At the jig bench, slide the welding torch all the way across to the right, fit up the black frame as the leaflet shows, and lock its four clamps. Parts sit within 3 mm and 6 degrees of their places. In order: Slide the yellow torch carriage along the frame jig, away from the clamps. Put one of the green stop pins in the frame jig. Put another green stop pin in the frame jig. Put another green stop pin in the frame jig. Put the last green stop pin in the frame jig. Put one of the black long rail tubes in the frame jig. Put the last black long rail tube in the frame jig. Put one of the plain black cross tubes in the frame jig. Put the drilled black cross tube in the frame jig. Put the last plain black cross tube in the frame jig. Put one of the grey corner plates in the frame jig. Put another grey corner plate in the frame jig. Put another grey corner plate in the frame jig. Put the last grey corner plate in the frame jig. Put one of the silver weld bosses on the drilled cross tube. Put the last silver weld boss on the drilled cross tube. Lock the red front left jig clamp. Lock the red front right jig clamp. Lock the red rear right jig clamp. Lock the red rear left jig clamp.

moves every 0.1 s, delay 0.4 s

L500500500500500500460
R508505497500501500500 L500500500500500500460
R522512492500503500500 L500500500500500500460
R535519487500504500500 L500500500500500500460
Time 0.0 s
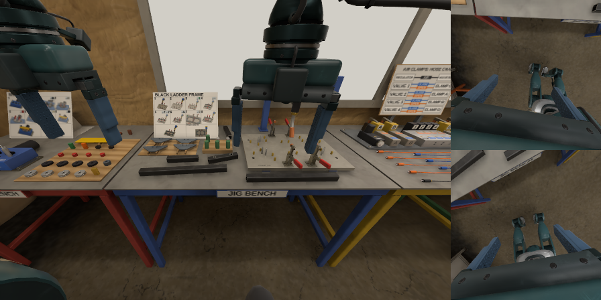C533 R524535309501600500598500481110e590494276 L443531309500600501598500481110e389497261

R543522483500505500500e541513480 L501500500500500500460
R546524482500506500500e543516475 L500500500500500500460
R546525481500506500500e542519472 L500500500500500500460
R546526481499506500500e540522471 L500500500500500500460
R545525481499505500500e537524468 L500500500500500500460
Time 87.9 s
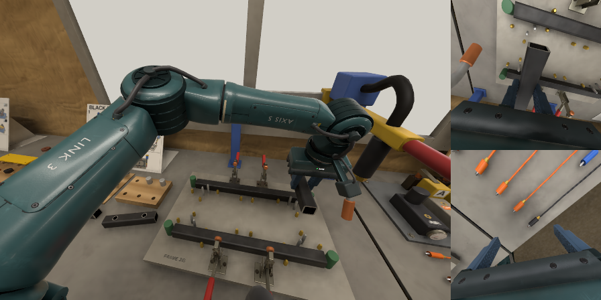C533 R633602246501600500575499434110e618554173 L557578324504597525401500517030e478517312

L500518500
hold
hold
hold
hold
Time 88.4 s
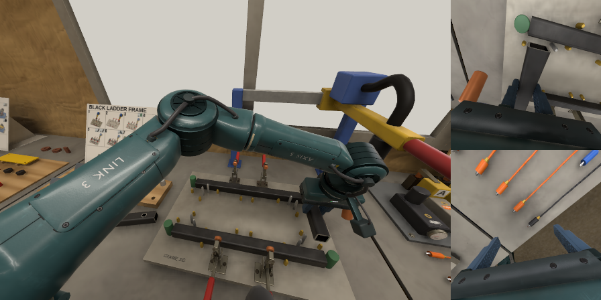C533 R633602246501600500576499434110e618554173 L564596319505597526402500518030e488525309

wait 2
L500507499
L500514498
L500515498
L501511499
L500511499
L500513499
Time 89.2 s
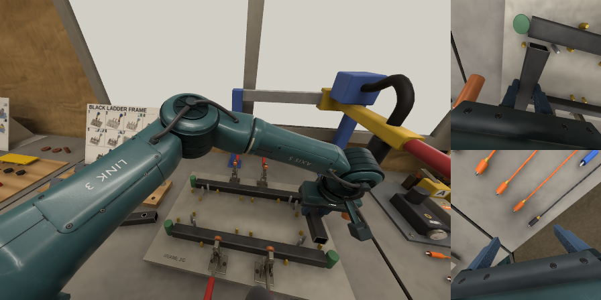C533 R633602246501600500576499434110e618554173 L565598319505597526402500518030e489526309

L499513499
L500512499
L500510499
L499508500
L500504500
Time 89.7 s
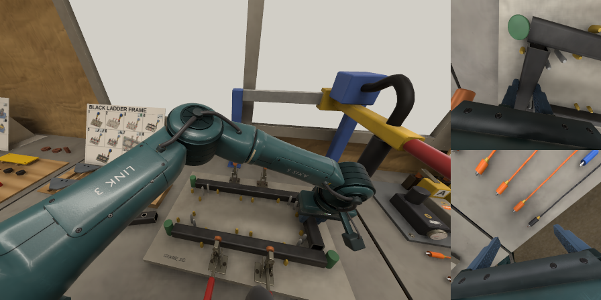C533 R633602246501600500576499434110e618554173 L565606319505596526402500518030e490530310

hold
hold
L500501500500500500510
L500500500
hold
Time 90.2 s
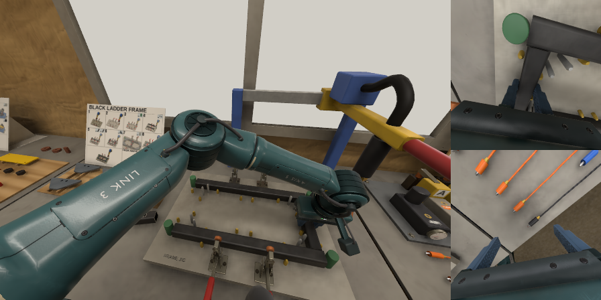C533 R633602246501600500575499434110e618554173 L565610319505596526402500518030e491533310

L499497500
L498485500
L495473500499501501500
L479472501498506501500
L461479502498510500500
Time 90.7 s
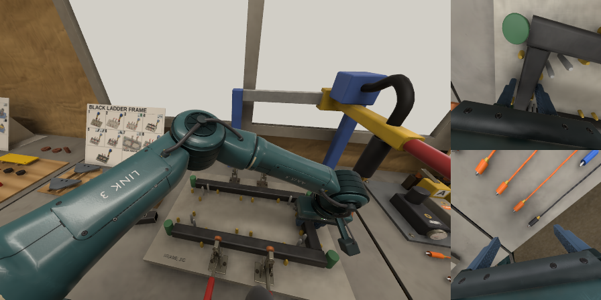C533 R633602246501600500575499434110e618554173 L565610319505596526402500519040e491533310

L450490504498513500500
L446496503497514501503
L444500502496515502500
L444500503497515502500
L444500503497515502500e444494505
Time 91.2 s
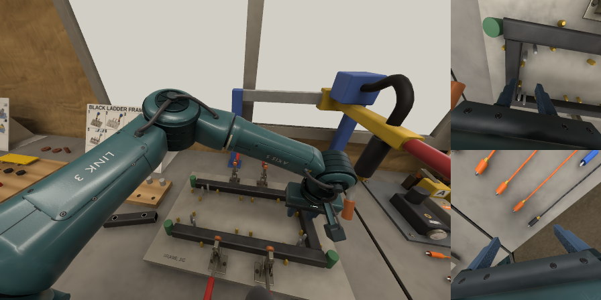C533 R633602246501600500576500434110e618554173 L556599319506597524403500526040e481525314

L445500503497514502500
L445501502497514502500
L445501503497514502500
L444500503497515502500
L445499503498515502500
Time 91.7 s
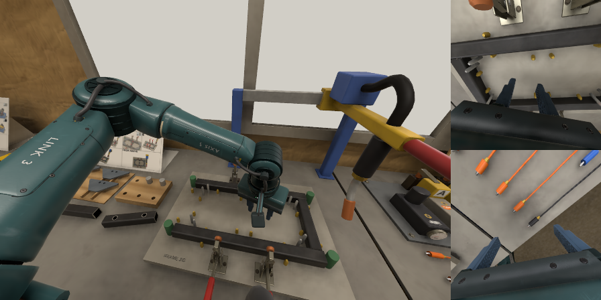C533 R633602246501600500576500434110e618554173 L525598321510598516415500552043e452522320

L445500503498514502500
L445500503498514503500e448504476
L445500503498514503500e453505473
L445499503498514503503e452508469
L445500503498514503500e456512467
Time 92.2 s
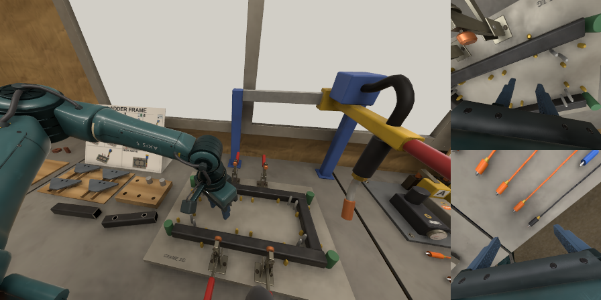C533 R633602246501600500575500434110e618554173 L497598323510599510431500573043e421523316

L444500503498515503500e461512465
L444499504499515503500
L444500504499515503500
L445500504499514504500
L445500504499514504500
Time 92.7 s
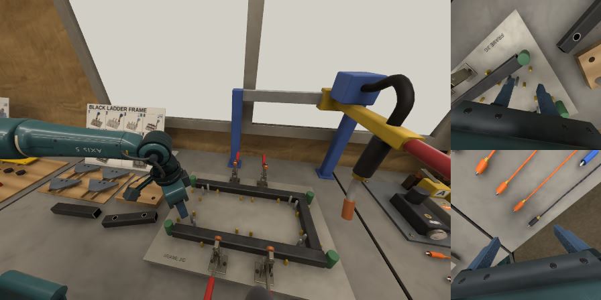C533 R633602246501600500575500434110e618554173 L471598324508600504449500586046e396528301

L445502505500515503500
L448506505500514503500
L462515503500510503500
L480522502500505502500
L493517501
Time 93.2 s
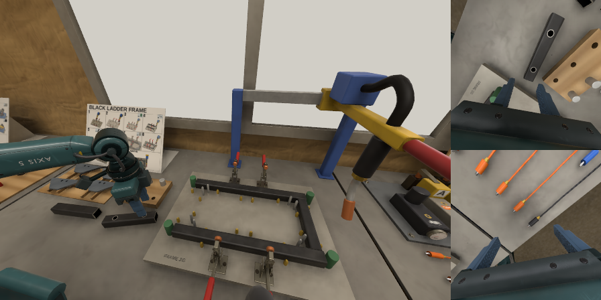C533 R633602246501600500576500434110e618554173 L442598325503600500473500596046e379536281

L498507500
hold
hold
hold
L500508500
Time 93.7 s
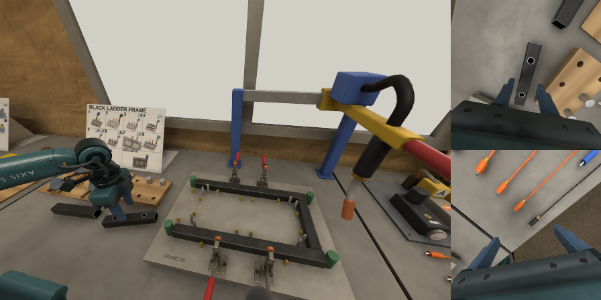C533 R633602246501600500575499434110e618554173 L425605327501600500488500599046e375542271

L499517500500501500500
L499520499
L500518500
L500516500
L500514500500500500473
L499510500
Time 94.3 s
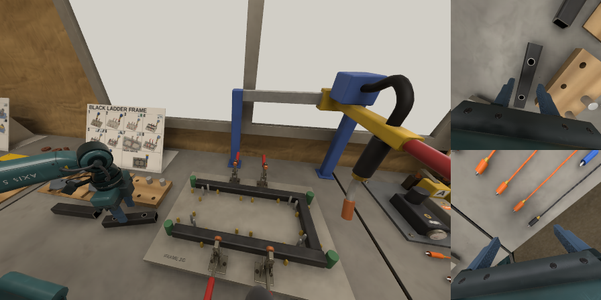C533 R633602246501600500576499434110e618554173 L425609327500600500488500599046e375543272

hold
L500501500
hold
hold
hold
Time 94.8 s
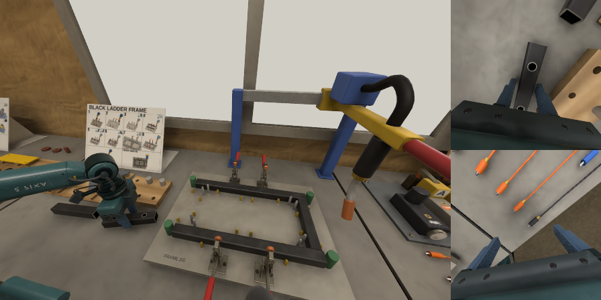C533 R633602246501600500576499434110e618554173 L425616327500600500489500599036e375543273

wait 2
L500483500
L502466500
L508453501501504500500
L515452500500509500500
L525465501500514500500
L532482501500518500500
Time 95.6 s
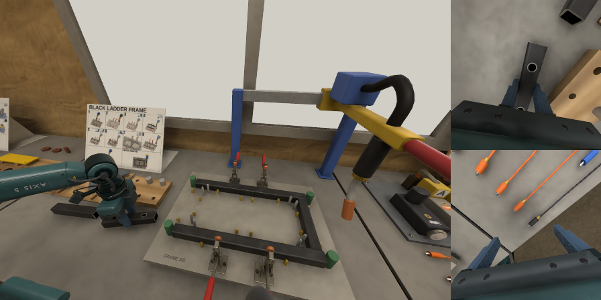C533 R633602246501600500576499434110e618554173 L425615326500600499489501599030e375543272

L535494500500520500500
L535497500500520500500e515485527
L535498500500520500500e518485528
L534498501500520500500e520487528
L535498501500520499500e521490527
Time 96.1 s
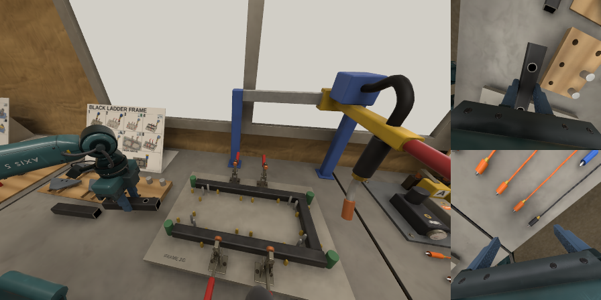C533 R633602246501600500575499434110e618554173 L434596327500600500507500600030e377539277

L535498501500519499500e520490525
L534498500500519499500e524491525
L535498500500520500500e525491525
L535498500500520500500e526493524
L535498500500520499500e529494523
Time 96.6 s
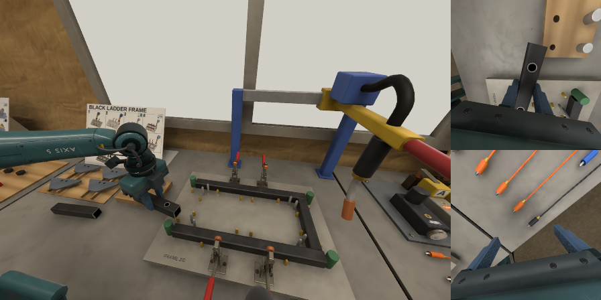C533 R633602246501600500576499434110e618554173 L452596327500600500542500591030e387532292

L534499500500519499500e527494520
L535498500500520499500
L535498501500520500500
L535498501500520500500
L534498500500519499500
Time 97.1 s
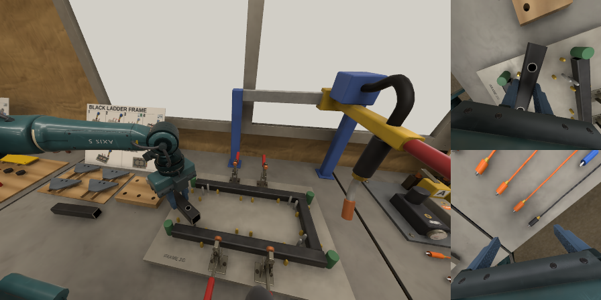C533 R633602246501600500576499434110e618554173 L470595327500600500571501570030e400528305

L534498500500519499500
L535498501501520499500
L535498501500520500500e534498511
L535498500500520500500e533497509
L535498500500520500500
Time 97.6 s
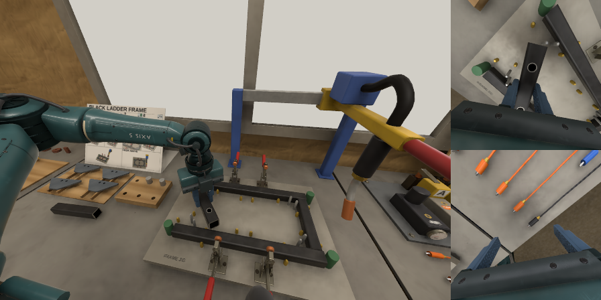C533 R633602246501600500576499434110e618554173 L489595327500600499591500541030e416527314

L534498500501519499500
L533499501500519499500
L527505501500515499500
L520511500500511500500
L510510500500506500500
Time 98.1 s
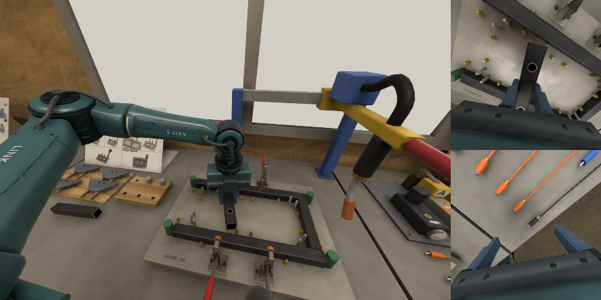C533 R633602246501600500575499434110e618554173 L507594327500600499600500505030e433527320

L503503500
hold
hold
hold
hold
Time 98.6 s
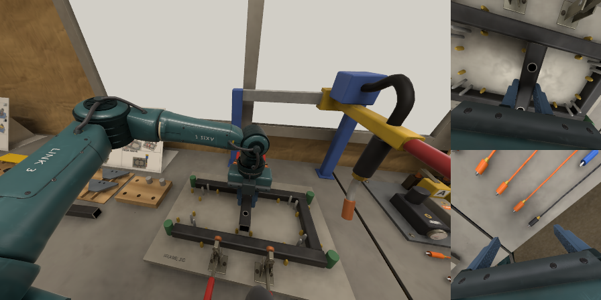C533 R633602246501600500576499434110e618554173 L519597328500600499598500482030e446530322

hold
L500503501501500500500
L500508501
L500510500
L500510500
L500511500
L500512500
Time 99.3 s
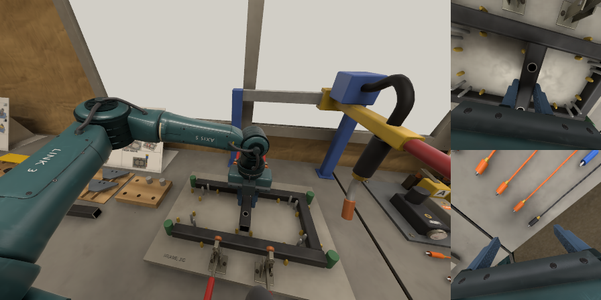C533 R633602246501600500575499434110e618554173 L519599328500600500598500481030e445531322

L500513500
L500512500
L500510500
L500507500
L500504500
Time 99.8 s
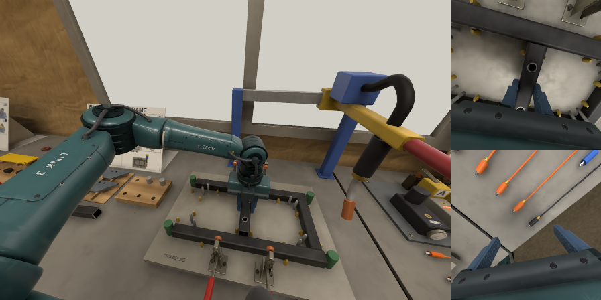C533 R633602246501600500575499434110e618554173 L519605328500600500598500481030e446534323

hold
hold
L500502500500500500510
L500501500
hold
L499497499
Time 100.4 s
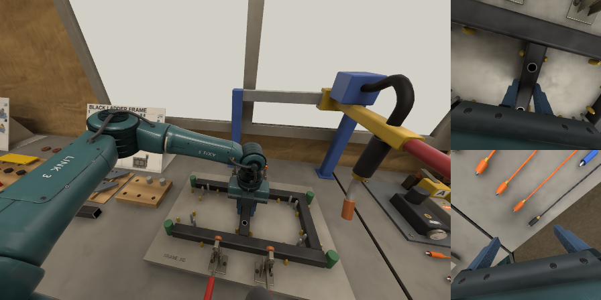C533 R633602246501600500576499434110e618554173 L519609328500600500598500481030e447536323

L497485500500499500500
L492475501500497500500e490484498
L474479501500492500500e473484496
L456491501500486500500e458491494
L446499502500483500500e448495490
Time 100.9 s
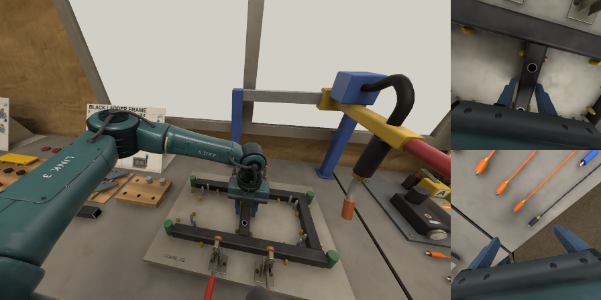C533 R633602246501600500575499434110e618554173 L519609328500600500598500481040e447536323

L445500503500482500500
L446501502499482500500
L446502502499482501503
L445502502500482501500
L445501502500482501500
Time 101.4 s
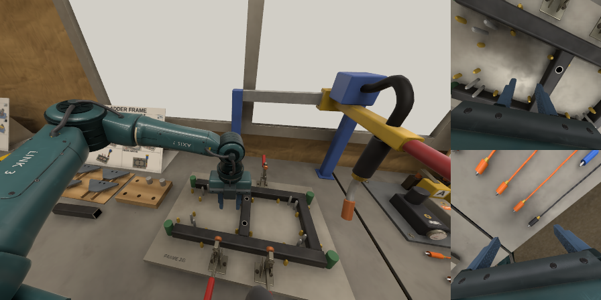C533 R633602246501600500575499434110e618554173 L506602329500600500600500496040e431531320

L446501502500483500500e456502469
L446502503500483500500
L445501503500482500500
L446501502499482501500
L446501502499482501500
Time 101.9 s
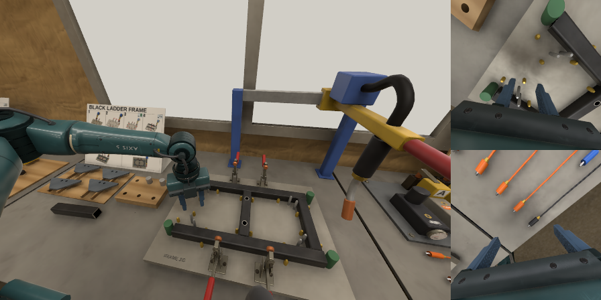C533 R633602246501600500575500434110e618554173 L475603330500600500595500531043e404532309

L445501503500482501500
L445501503500482501500
L445501503500483501500
L446502503500483501500
L446502503500482501503
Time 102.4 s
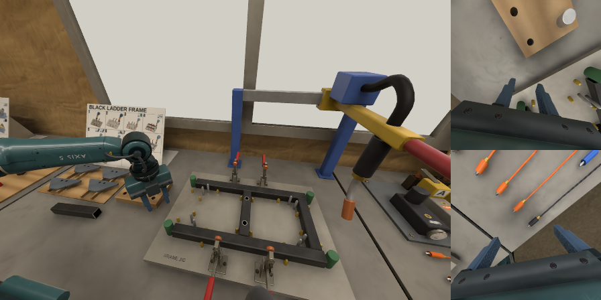C533 R633602246501600500575500434110e618554173 L447603331500600500580500559043e384536290

L446502503500482500500
L446501503500483500500
L445501503500483501500
L445501502500482501500
L444501503500482501500
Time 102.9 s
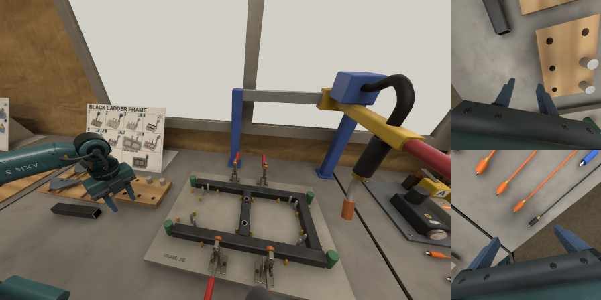C533 R633602246501600500576500434110e618554173 L418604332500600500557500582046e374543271

L446502503500483501500
L455501503501486501500
L466501502501489501500
L481500501500493500500
L493500500
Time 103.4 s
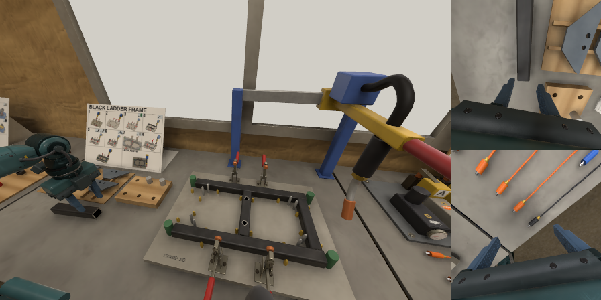C533 R633602246501600500576500434110e618554173 L389605333501600500529500596046e372546260

hold
hold
hold
L499508501
L498517501
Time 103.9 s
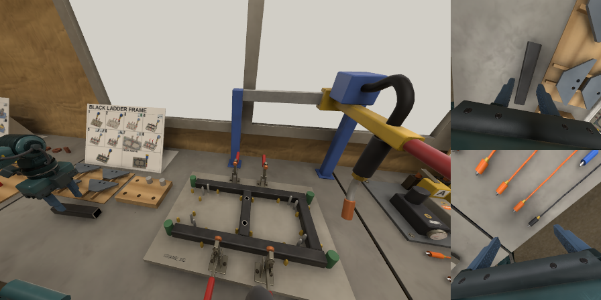C533 R633602246501600500575499434110e618554173 L374605334501600500512500599046e371546259

L498521500
L499519499
L500516500
L500514500500500500473
L500509500
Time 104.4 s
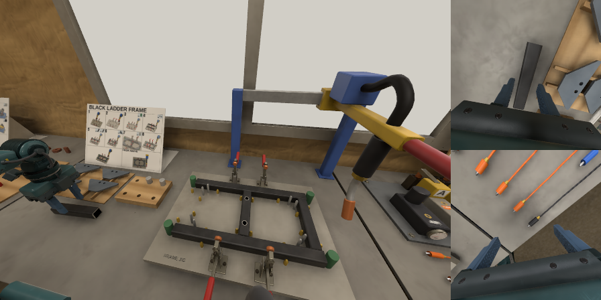C533 R633602246501600500576499434110e618554173 L374610334500600500512500599046e371546259

hold
hold
hold
hold
hold
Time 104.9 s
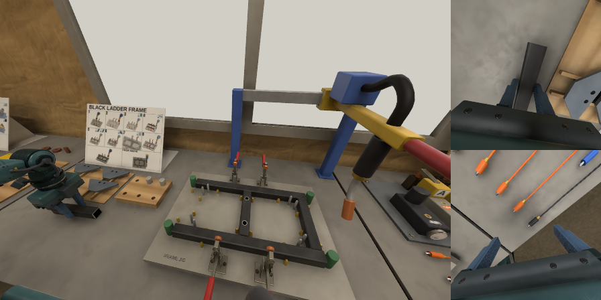C533 R633602246501600500576499434110e618554173 L373616334500600500512500599034e372546260

hold
L505486500500502500500
L512473500500505500500
L524472501501511500500
L534481501500516500500
L541488502500519500500
L542491501500520500500
L542492501500520500500
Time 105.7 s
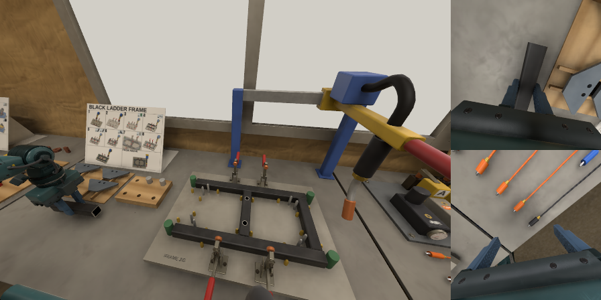C533 R634602246501600500575499434110e618554173 L376611334500600500515500599030e372546260

L541492500500519500500
L541492501500519499500
L541492501500519499500
L541493501500519500500
L541493500500519500500
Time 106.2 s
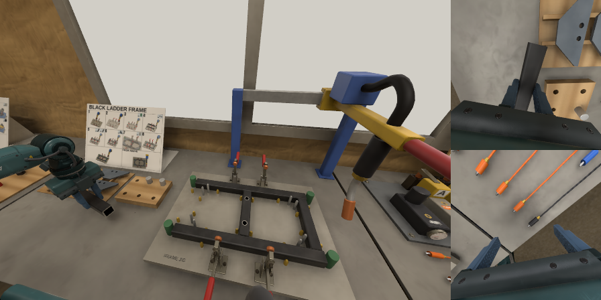C533 R633602246501600500575499434110e618554173 L395605335500600500546500589030e372545263

Re500501500 L541492501500519499500e509492523
L541492501500519499500e511491525
L541492501500519500500e513491527
L541492500499519500500e514492527
L541492500500519500500e516491527
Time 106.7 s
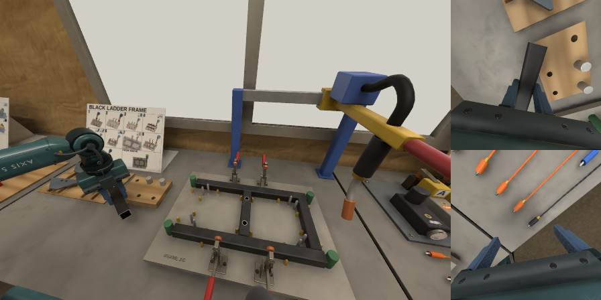C533 R633602246501600500576499434110e618554173 L417602335500600500574500568030e375544272

L541492501500519499500e518490527
L540492501500519499500e520491527
L541492501500519500500
L541493501500519500500
L541492501500519500500
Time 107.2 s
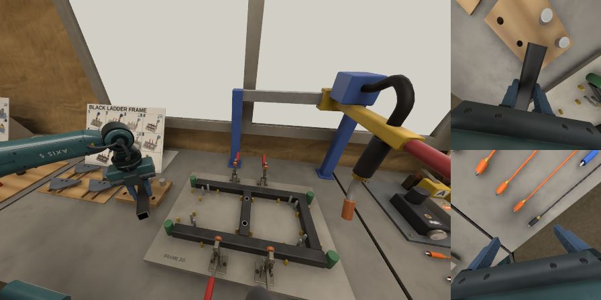C533 R633602246501600500575499434110e618555173 L438598336500600500592500538030e382539286

L541492501500519499500
L539493501500518499500
L532501500500515500500
L523508500500511500500
L511508500
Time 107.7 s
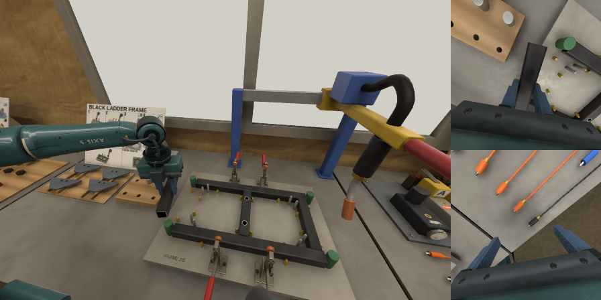C533 R633602246501600500575499434110e618555173 L460595336499600500600501505030e394535301

L503502500
L500499500
hold
hold
hold
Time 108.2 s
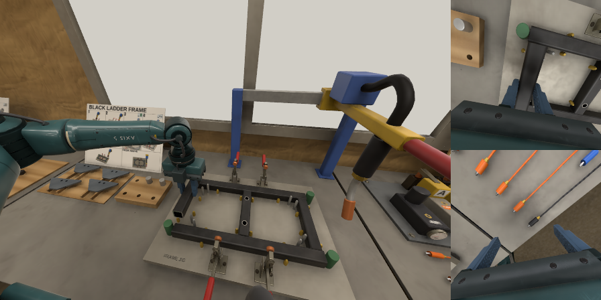C533 R633602246501600500576499434110e618555173 L474596337500600499598500482030e404535309

hold
L500506500500501500500
L500514501e501502501
L499516501
L500511500
L500510499
L500512499
L500513500
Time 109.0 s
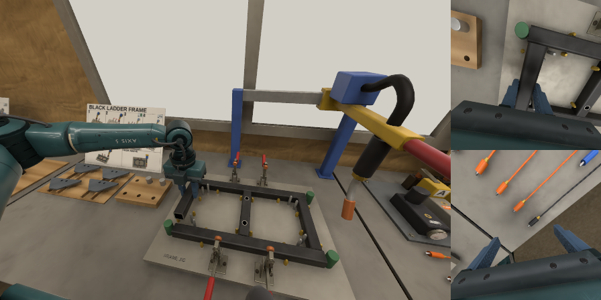C533 R633602246501600500575499434110e618555173 L474599337500600499598500481030e405535310

L500512500
L500509500
L500507499
L500504500
hold
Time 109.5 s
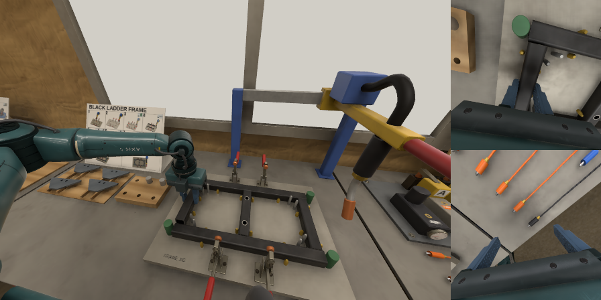C533 R633601246501600500575499434110e618555173 L474606337500600499598500481030e405538310

hold
L500501500500500500510
hold
hold
L499498500
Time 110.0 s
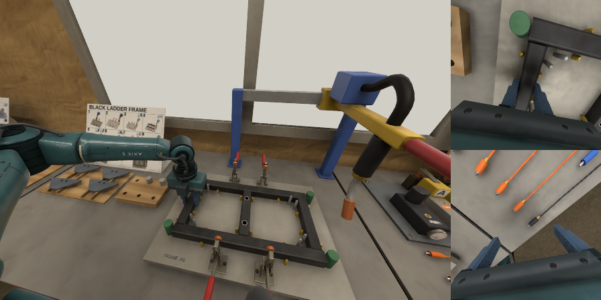C533 R633602246501600500576499434110e618555173 L474609337500600500598500481030e405539311

L497485501500499500500
L493473504500496500504
L482477510500490500500
L470491515500484500500
L463499518500480500500
